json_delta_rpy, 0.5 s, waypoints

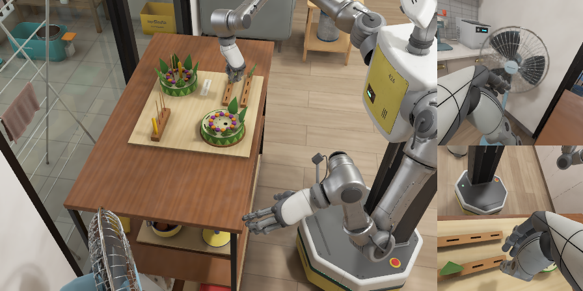R 560 -356 148, 20 -30 -93, -46 81 -36, 15, tips 16 35 134, 26 66 136, 7 66 135, -10 43 71. L 600 341 229, 50 -53 -68, -78 -62 -9, 104, tips 9 10 133, 25 -112 135, 6 -113 135, -11 -113 131. Camera 793 961 1155, -9 -68 -73, -99 16 -3

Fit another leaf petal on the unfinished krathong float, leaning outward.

{"right": {"position": {"x": -61.7, "y": -119.5, "z": -10.6}, "rotation": {"roll": -1.8, "pitch": 0.0, "yaw": 34.5}, "grip": 0.15, "thumb": {"thumb_x": -0.2, "thumb_y": -0.2, "thumb_z": 0.0}, "index": {"index_x": 0.0, "index_y": 0.3, "index_z": 0.1}, "middle": {"middle_x": 0.0, "middle_y": 0.4, "middle_z": 0.0}, "ring": {"ring_x": 0.0, "ring_y": 0.0, "ring_z": -0.6}}, "left": {"position": {"x": 0.0, "y": -0.2, "z": 0.1}, "rotation": {"roll": 0.1, "pitch": 0.0, "yaw": 0.0}}}
